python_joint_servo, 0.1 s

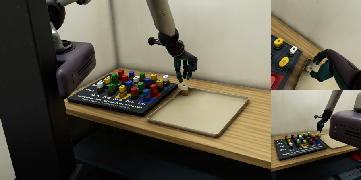R joints 45 68 12 87 5 -10 -23, 551 -320 83, 0 0 -100, 89 -46 0, 28, tips 15 26 125, 24 68 126, 6 68 126, -10 40 66, -21 39 59. Torso joints 913. Camera -842 -457 629, 90 22 -39, 20 -98 -9
arm.servo_j([0.791, 1.180, 0.212, 1.525, 0.095, -0.179, -0.398])
arm.gripper.move(0.028)
arm.move_thumb(0.015, 0.026, 0.125)
arm.move_index(0.024, 0.068, 0.126)
arm.move_middle(0.006, 0.068, 0.126)
arm.move_ring(-0.010, 0.040, 0.066)
arm.move_little(-0.021, 0.039, 0.059)
torso.move(0.913)

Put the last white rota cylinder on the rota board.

arm.servo_j([0.791, 1.198, 0.212, 1.515, 0.091, -0.187, -0.400])
arm.move_ring(-0.010, 0.040, 0.065)
arm.move_little(-0.020, 0.039, 0.059)
